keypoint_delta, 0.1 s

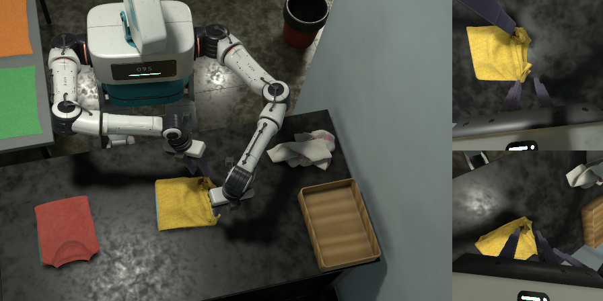R 46 1776 761, 35 93 -14, 86 -38 -35, 41. L 122 1788 631, -11 99 -1, 95 11 30, 36. Base. Camera 1882, 7 90 43, 100 -7 0

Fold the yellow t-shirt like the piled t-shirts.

R488498495509499510501498495 L500500500 B500500500
